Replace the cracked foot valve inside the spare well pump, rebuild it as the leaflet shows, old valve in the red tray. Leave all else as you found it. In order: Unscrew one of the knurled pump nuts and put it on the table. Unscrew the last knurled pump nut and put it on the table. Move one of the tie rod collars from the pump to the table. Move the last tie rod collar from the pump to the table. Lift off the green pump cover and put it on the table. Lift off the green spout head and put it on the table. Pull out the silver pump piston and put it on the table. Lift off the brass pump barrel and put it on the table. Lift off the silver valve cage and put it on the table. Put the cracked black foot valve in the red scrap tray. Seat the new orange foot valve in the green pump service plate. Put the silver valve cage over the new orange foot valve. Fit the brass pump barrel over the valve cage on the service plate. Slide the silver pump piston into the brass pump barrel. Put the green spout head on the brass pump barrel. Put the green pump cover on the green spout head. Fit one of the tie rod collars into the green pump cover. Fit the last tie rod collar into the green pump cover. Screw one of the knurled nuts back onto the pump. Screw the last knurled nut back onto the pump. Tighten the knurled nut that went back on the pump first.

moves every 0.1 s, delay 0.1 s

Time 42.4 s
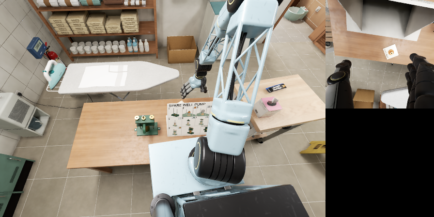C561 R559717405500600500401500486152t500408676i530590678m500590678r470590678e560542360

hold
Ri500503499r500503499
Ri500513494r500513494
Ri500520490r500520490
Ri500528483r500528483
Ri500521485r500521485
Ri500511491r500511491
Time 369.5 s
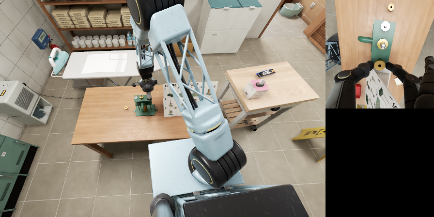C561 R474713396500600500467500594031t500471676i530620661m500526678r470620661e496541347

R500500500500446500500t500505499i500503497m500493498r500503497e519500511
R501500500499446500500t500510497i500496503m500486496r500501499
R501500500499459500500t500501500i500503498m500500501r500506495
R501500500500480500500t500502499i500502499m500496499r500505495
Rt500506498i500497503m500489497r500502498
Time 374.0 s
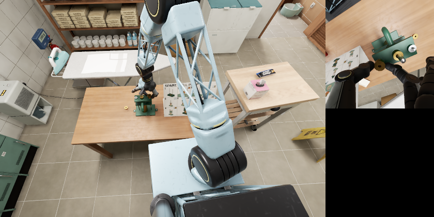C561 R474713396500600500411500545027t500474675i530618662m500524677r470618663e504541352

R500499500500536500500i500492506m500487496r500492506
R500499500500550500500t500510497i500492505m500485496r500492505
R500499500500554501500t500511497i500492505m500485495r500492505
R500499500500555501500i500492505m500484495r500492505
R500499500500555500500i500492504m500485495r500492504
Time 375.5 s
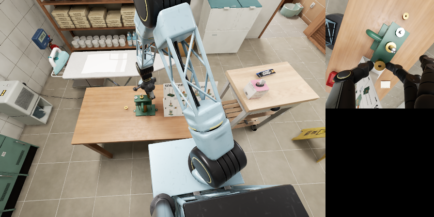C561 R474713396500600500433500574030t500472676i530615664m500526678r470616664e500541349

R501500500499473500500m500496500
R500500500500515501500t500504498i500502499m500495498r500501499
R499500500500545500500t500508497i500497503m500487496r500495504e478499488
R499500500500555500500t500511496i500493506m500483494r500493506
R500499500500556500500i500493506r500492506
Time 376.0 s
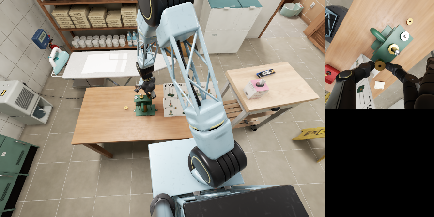C561 R474713396500600500452500588025t500475676i530621660m500523677r470620661e497541348

R500499500501555500500t500511497i500493505r500493505
R500499500501555500500t500505499i500499501m500493498r500499501
R500499500500554500500t500499500i500504497m500501500r500505496
R500499500500527500500
R500500500500485500500m500501500
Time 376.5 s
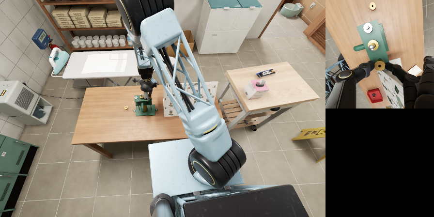C561 R474713396500600500536500593028t500474676i530620661m500525678r470618662e487542342

R501500500500455500500t500499500
R501500500500445500500t500498500m500501500
R501500500500444500500t500497500m500503500
R500500500500445500500t500499500i500504496m500501500r500505496
R500500500500446500500t500505498i500503497m500493498r500503497
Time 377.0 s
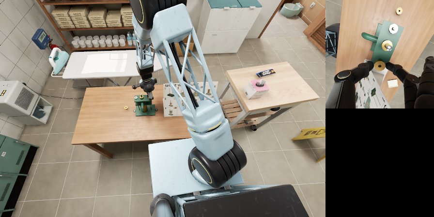C561 R474713396500600500449500586033t500471676i530621660m500527678r470621660e498541348

R500500500500446500500t500510497i500498501m500486496r500496503
R501500500500459500500t500503500i500502498m500498500r500502498
R501500500500481500500t500502500i500501499m500497500r500502498
R500499500500496500500t500506498i500496503m500490497r500498502
R500500500t500510497i500492506m500483494r500493505
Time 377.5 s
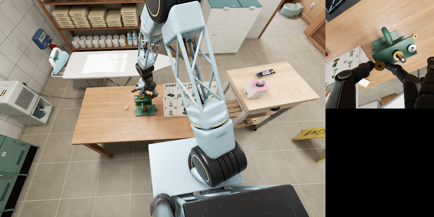C561 R473713396500600501411500545028t500473676i530622659m500524678r470622659e505541352

Rr500492506
Rt500511496i500492506m500483494r500492506
R501500500500505500500t500511497i500492505r500492505
R500500500500524500500i500492505r500492505
R500499500500543500500i500492505r500492505
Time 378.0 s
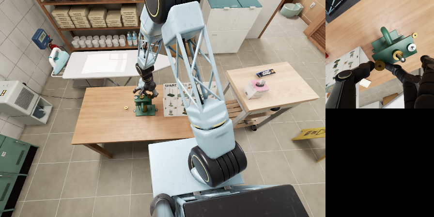C561 R474713396500600500418500557025t500475675i530609668m500523677r470609668e503541351

R500499500500553500500i500493504r500493504
R500499500500555500500i500493504r500493504
R500499500500555500500i500493504r500493504
R500499500500554500500t500507498i500497502m500488497r500497502
R500499500501554500500t500502499i500502499m500497499r500502499
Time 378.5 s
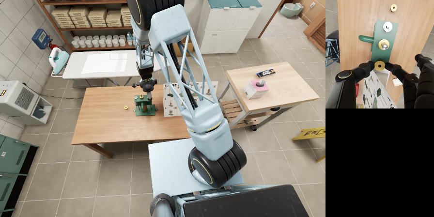C561 R474713396500600500500500600025t500474676i530600674m500523677r470600674e492542345

R500499500501545500500t500499500i500504497m500501500r500504497e478503486
R500499500500507500500
R500500500500468500500t500499500i500502499m500501500r500502499
R501500501500447500500m500501500
R501500500500444500500t500498500m500502500
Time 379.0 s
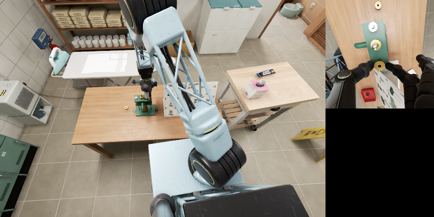C561 R473713396500600500497500600030t500472676i530604671m500525678r470604671e491541344

R500500500500444500500t500498500
R500500500500445500500t500502500i500521486m500498500r500521486
R501500500499446500500t500505500m500496500
R501500499499456500500m500496500
R500500500500494500500t500502499i500504496m500497499r500504496
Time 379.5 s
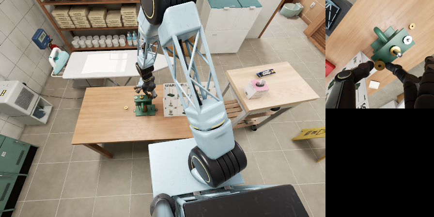C561 R474713396500600500417500556028t500474676i530623658m500525678r470623658e503541351

R500500500500532500500t500505498i500497503m500490497r500497502
R499500499500552500500t500509497i500493506m500483494r500493506
R500500500500556500500t500510497i500492506r500492506
R500499500500556500500t500511496i500490508m500483494r500492506
R500499500501555500500t500508497i500497502m500488496r500496503e473502484
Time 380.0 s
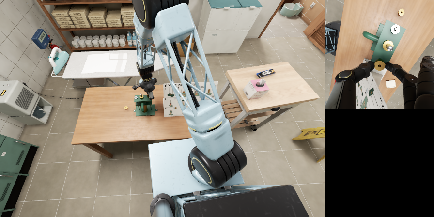C561 R474713396500600499481501598025t500475675i530612667m500523677r470615664e494541346

R500499500501554500500t500502499i500505496m500497499r500503498
R500499500500544500500t500499500i500508494m500501500r500506496
R500499500500507500500
R500500500500468500500t500499500i500506495m500501500
R501500500500448500500t500499500
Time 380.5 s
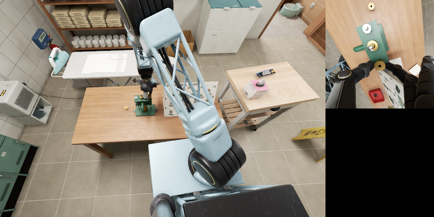C561 R474713396500600500516500599028t500473676i530618663m500525678r470620661e489542343

R501500500500445500500t500497500m500503500
R500500500500445500500t500497500r500500499
R500500500500445500500t500502499i500509492m500497499r500504496
R501500500500445500500t500507498i500506495m500489497r500502498
R501500500500451500500t500512497i500501499m500483495r500493505
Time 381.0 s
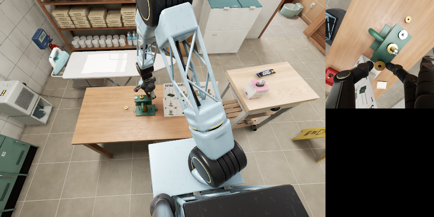C561 R474713396500600500426500567028t500473675i530619662m500524677r470622659e501541350

R500500500500470500500t500498501i500506495m500501501r500503498
Rt500501500i500505495m500495499r500502499
Rt500506498i500502498m500489496r500497502
Rt500510497i500495504m500484495r500493506
Ri500494505m500485495r500492506
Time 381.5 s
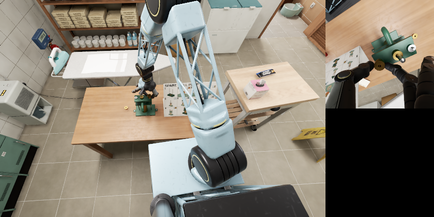C561 R473713396500600500411500545026t500474675i530616665m500523677r470618663e505541352

Rt500510497i500495504m500484495r500492506
R501499500500513500500i500496503r500492506
R501499500500534500500i500496503r500492505
R500500499500550500500
R500500499500555500500
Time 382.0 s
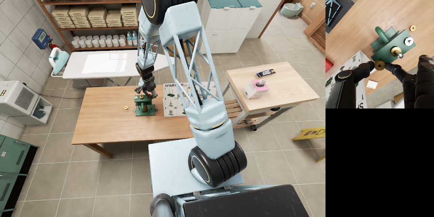C561 R474713396500600500436500577025t500474675i530609669m500523677r470606671e500541349

R500499500500555500500r500495503
R500499500500554500500m500485495r500494503
R500499500500554500500t500504499m500493498r500498501e473503485
R500499500500554500500t500501500m500501500r500503498
R500499500500527500500t500499500
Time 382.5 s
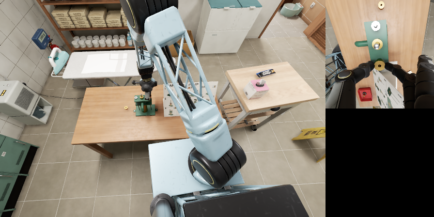C561 R474713396500600500529500596026t500474675i530609670m500523678r470602673e487542342

R500500500500485500500m500501500
R501500500500455500500t500499500
R501500500500446500500t500498500m500501500
R500500500500445500500t500498500
R500500500500445500500t500499500i500504497m500501500r500507496
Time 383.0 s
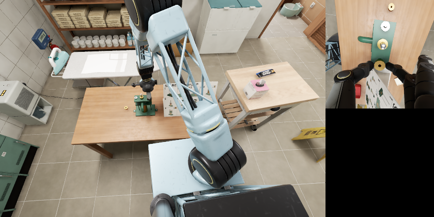C561 R474713396500600500467500594031t500471675i530609670m500526678r470605671e495541347

R501500500500445500500t500503500i500516487r500520485
R501500500500446500500t500504500r500518486
R500500500500473500500t500504500
R500500500500515500500t500501500i500504497m500497499r500504497
R499500500500545500500t500505498i500496503m500489497r500496503
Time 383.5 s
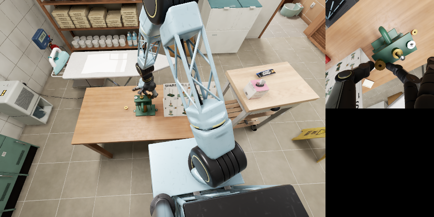C561 R474713396500600500423500563029t500474676i530625657m500526678r470624657e501541350

R499499499500555500500t500509497i500493506m500483495r500493506
R500499500500556501500t500511497i500491508m500484495r500493506
R500499500500556501500r500493505
R499499500500555500500t500505498i500499500m500493498r500498501
R499499500500554500500t500499500i500504497m500501500r500503497
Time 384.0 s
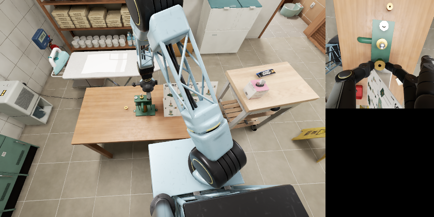C561 R474713396500600500510500600027t500474676i530614666m500524677r470615665e490542344

R499499500501527500500i500503498
R500500500501486500500t500499500i500501500m500501500r500504497
R501500500500455499500t500499500i500501499m500501500
R501500500499445499500t500498500i500501499
R500500500500445500500i500504497m500501500r500501499
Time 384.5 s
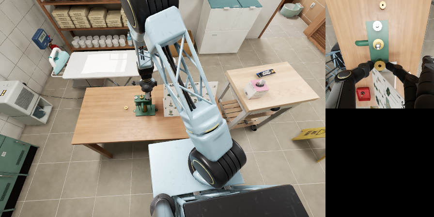C561 R473713396500600500486500599031t500472676i530617663m500526678r470620660e492541345

R500500500500446500500t500500501i500507494r500504497
R501500500500446500500t500504500i500507494m500497500
R501500500499446500500t500505500m500496500e522501512
R500500500499459500500i500502498r500501499
R500500500500480500500t500503499m500497499
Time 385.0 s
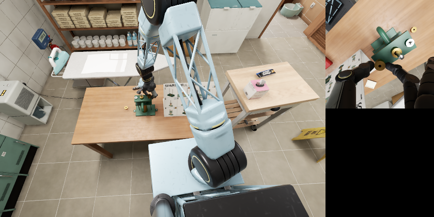C561 R474713396500600500413500549028t500474676i530625657m500525678r470624657e503541351

Rt500507498i500497503m500490497r500495504
Rt500511496i500493506m500483494r500493506
Rt500511496i500493506m500483494r500492506
R500499500500514500500t500512496i500492506m500483494r500492506
R500499500500535500500i500492506r500492506
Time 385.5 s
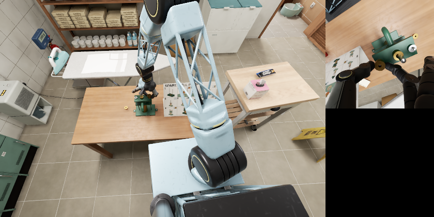C561 R473713396500600500414500551025t500475676i530617663m500523677r470616664e503541351

R500499500500550500500i500492506r500492505
R500499500500554500500i500492505r500492505
R500499500500555500500i500492505r500492505
R500499500500555500500i500494504r500492504
R500499500501554500500t500505499i500500501m500492498r500498501
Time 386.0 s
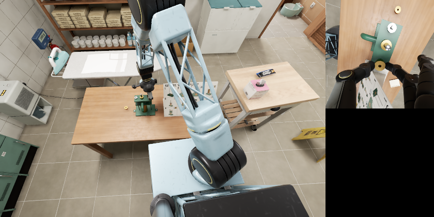C561 R474713396500600499491501600025t500475676i530605671m500523677r470604672e492541345

R500499500501554500500t500499500i500504497m500500501r500505497
R500499500500541500500i500504497m500501500
R500500501500520500500
Rt500499499m500501499r500501499
R501500500t500498500m500502500
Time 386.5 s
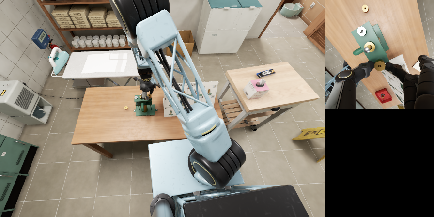C561 R473713396500600500546500589028t500473676i530609669m500525678r470608669e485542341

Rt500497500m500503500
Rt500499500m500499500
R500490500t500496500i500505496m500503500r500506497
R500475500t500496500i500510493m500504500r500509494
R496462500t500496500i500512491r500511492
R490459499i500509493r500510492
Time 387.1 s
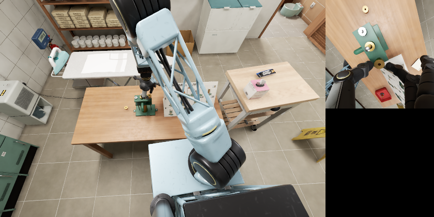C561 R474707396500600500546500589037t500469676i530617664m500529678r470615665e487537336

R481469501500497500500i500506495r500508494
R474485502500493500500m500501500
R467504503500489499500i500502498
R460518503501487499500
R455528503501487500500
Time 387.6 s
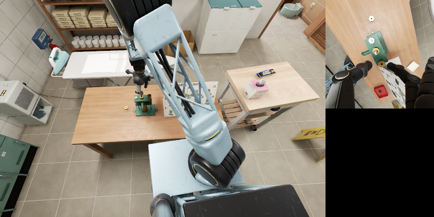C561 R461698397500600501535499594041t500467676i530624658m500531678r470624657e481537331

R455531503501488500500i500503497
R457532504501488500500r500500499
R457533503502488501500
R458534503502488501500r500501499
R459535502502489501500
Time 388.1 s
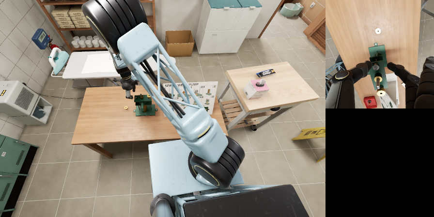C561 R439714399501600502514498599041t500467676i530622659m500531678r470624657e468553336

R463537503501488500500
R467541502501488500500
R473546502501491501500
R479549501
R486550502501499501500
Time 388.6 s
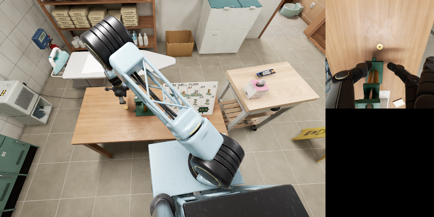C561 R421736400501600503495497600041t500467676i530622659m500531678r470625657e457574342

R491551501
R496544500
R499531500
R501517500
R501509500
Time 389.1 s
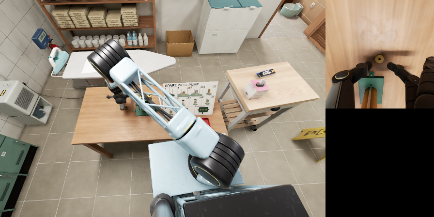C561 R418757400500600504495496600041t500467676i530622659m500531678r470625657e453590346

R501505500
hold
hold
hold
hold
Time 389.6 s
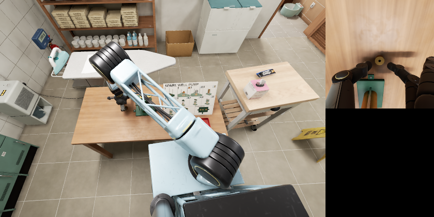C561 R418759400500600504495496600041t500467676i530622659m500531678r470625657e453591346

R500508501
R500515501
R501518501
R500513501t500502500i500503497m500499500
R501509500t500505500m500495500
R500504500t500508500m500492500
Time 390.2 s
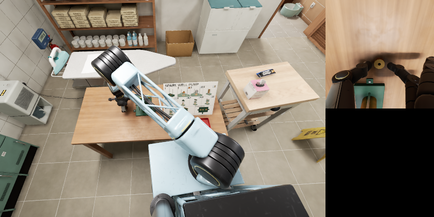C561 R418765401500600504495496600040t500468676i530622660m500531678r470625657e452597348

Rt500505500i500503497m500490500
R500500500t500505500m500495500
R500500500t500501500m500499500
Rt500505499i500502498m500494498r500498502
Rt500509497i500499501m500487495r500493506
Rt500512496i500495504m500483494
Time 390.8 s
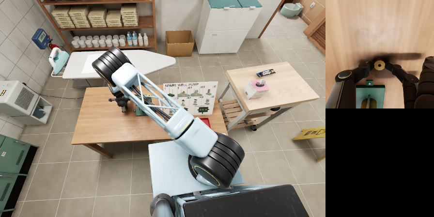C561 R418766401500600504495496600026t500474676i530620661m500523678r470624658e452598348

Rt500511496i500493506r500492506
Rt500511496i500492506m500483494r500492506
Ri500493505r500492506
Rr500492505
Ri500499501r500492505
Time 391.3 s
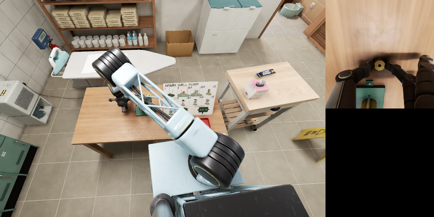C561 R418766401500600504495496600024t500475675i530608670m500522677r470612667e452598348

R500496500r500492505
R500482500r500492505e499485493
R501464500
R503449499
R506444498
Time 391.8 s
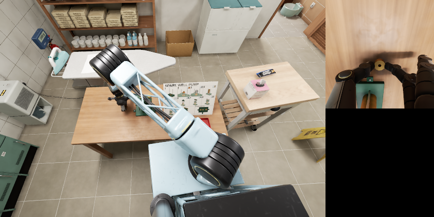C561 R418757401499600504495496600024t500475675i530608670m500522677r470601674e453587345

R511444498500498500500
R515447497500495499500
R521450496499489499500
R525452495499483499500
R531455495499480500500
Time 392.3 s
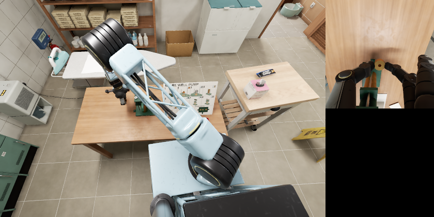C561 R425729399499600505484495599024t500475675i530608670m500522677r470600675e464562340

R536456494500480500500
R538457493499480499500
R537460493499480499500
R530470495499483499500
R522483496499487499500
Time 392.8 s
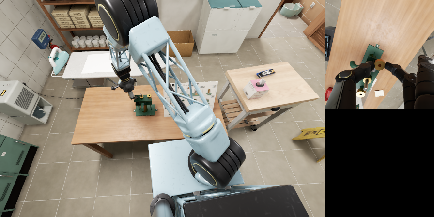C561 R443708396497600504451495587024t500475675i530608670m500522677r470600675e484542339

R513499498499492499500
R507510499
R503511500
R501507500
hold
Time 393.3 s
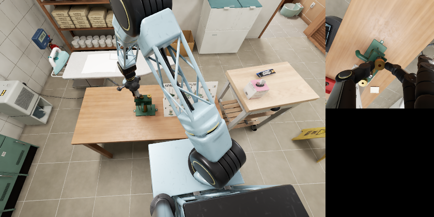C561 R448708395498600503442496582024t500475675i530608670m500522677r470600675e486542341

hold
hold
R501500500
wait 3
R500501500
R501503500
R501505500
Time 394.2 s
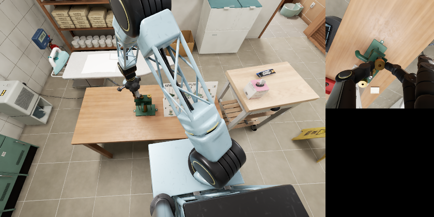C561 R448709395498600503442496582024t500475675i530608670m500522677r470600675e485542341

R502505499
R501505499
R501506500
R500506500
R500504500
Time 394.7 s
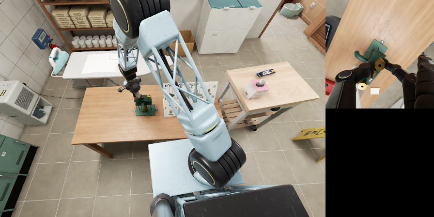C561 R448712395498600503443496582024t500475675i530608670m500522677r470600675e485544343

hold
hold
R500501499498500499500
R500499499497504498500
R499500499497521498500
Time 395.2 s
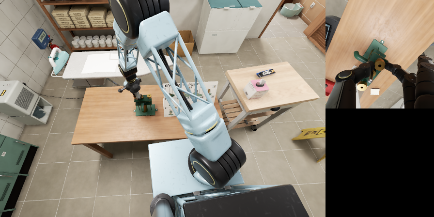C561 R448712395498600502443497582024t500475675i530608670m500522677r470600675e484545343

R499500499498539499500
R500499499499549500500
R500500499500552500500
R500499499500553500500
R499499499500552500500t500508498m500487496r500499500
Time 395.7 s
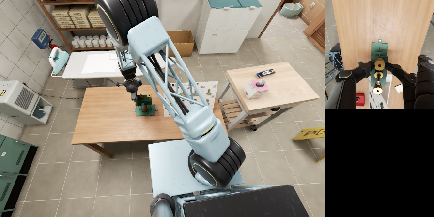C561 R448712395500600500513500599024t500475675i530608670m500522677r470600675e474546336

R499500500500552500500t500503499m500495499
R499499500500545500500t500499500m500500501r500501500
R499499500500510500500m500501500r500501500
R500500500500473500500t500499500
R501501500500452500500m500500499
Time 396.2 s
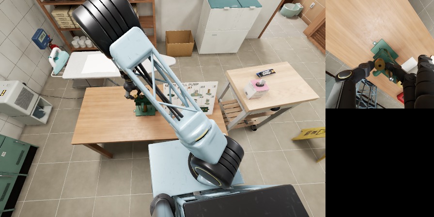C561 R448712395500600500563500577028t500474676i530608670m500525678r470600675e470547332

R501500500500448500500t500497500m500502499
R500499500500449500500t500497499
R500499500500449500500e518497515
R501500500500449500500t500499500
R501500500499449500500t500500501i500516487m500500501r500525482
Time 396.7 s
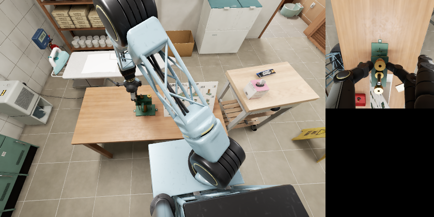C561 R448712395500600501477500597033t500470675i530608670m500527677r470600675e480545340

R501500500499450500500t500503501m500497501
R501500501500456500500t500504501m500501501
R500500500500490500500t500505500m500502500
R500500499500527500500t500502499m500496499r500502498
R499500499500548500500t500504498i500497502m500489497r500497503
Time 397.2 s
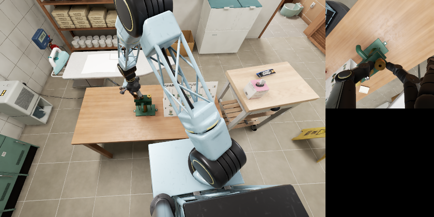C561 R448712394500600500430500571030t500474676i530624657m500527678r470624657e484545344

R500500500500552500500t500508497i500493506m500483495r500493506
R500500500500552500500t500511496i500492506m500481494r500493506
R501499500500551500500i500492506m500483494r500492506
R501499500500551500500i500492506r500492506
R501499500500551500500t500508498i500495503m500487496r500495504
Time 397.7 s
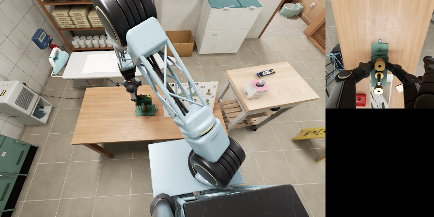C561 R448713395500600500514500599026t500475675i530615664m500524678r470616664e474547336

R501499500501551500500t500503499i500501499m500496499r500502499
R500499500501544500500t500499500i500505496m500501500r500505496
R500499499500510500500
R501500500500472500500t500499500i500503498
R501500501500452500500m500500499r500505496
